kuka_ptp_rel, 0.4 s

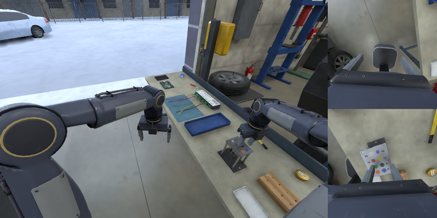R joints 18 25 10 82 -25 71 -15, 495 -354 156, 0 0 -100, 23 -97 0, 45. L joints -25 25 3 91 -19 75 34, 438 80 216, 0 0 -100, 0 -100 0, 110. Torso joints 479. Base. Camera 59 6 686, 78 7 -62, 9 -100 0

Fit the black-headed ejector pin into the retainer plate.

R: PTP_REL {A1 0.68, A2 -4.51, A3 0.11, A4 -6.74, A5 1.79, A6 10.14, A7 -5.09}
R: GRIP(59.7)
